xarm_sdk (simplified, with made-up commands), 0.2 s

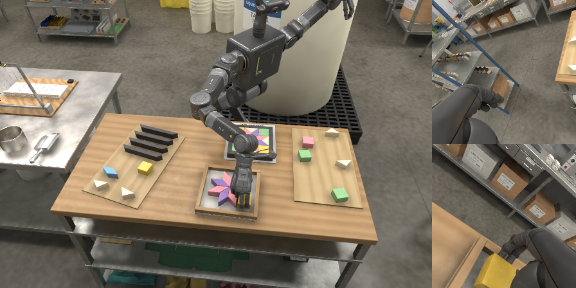R 558 -626 68, -1 1 -100, 63 -78 -1, 45, tips 15 17 124, 24 77 125, 6 77 125, -10 42 56, -22 41 51. L 266 288 451, 0 0 -100, -100 0 0, 96, tips 15 12 123, 21 -106 124, 4 -106 125, -13 -107 122, -28 -104 102. Base. Camera 1071 -1228 1100, -54 48 -69, 67 74 -1
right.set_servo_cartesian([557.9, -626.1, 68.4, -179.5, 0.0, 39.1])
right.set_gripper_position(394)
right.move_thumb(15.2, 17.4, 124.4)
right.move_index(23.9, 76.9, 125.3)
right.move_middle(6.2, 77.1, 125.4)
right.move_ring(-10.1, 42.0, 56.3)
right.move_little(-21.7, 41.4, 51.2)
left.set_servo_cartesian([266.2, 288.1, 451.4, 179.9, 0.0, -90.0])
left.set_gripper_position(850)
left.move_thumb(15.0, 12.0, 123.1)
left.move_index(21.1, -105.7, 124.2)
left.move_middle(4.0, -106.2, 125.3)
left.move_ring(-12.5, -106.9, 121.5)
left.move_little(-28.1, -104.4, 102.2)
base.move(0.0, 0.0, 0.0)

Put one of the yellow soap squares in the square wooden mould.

right.set_servo_cartesian([551.9, -626.5, 66.0, -179.5, -0.1, 39.1])
right.set_gripper_position(263)
right.move_thumb(15.3, 28.5, 123.0)
right.move_index(23.1, 71.0, 124.6)
right.move_middle(6.0, 72.3, 123.9)
right.move_ring(-10.6, 41.5, 56.7)
right.move_little(-21.1, 40.6, 52.0)
left.set_servo_cartesian([265.9, 288.3, 451.4, 179.9, -0.1, -90.0])
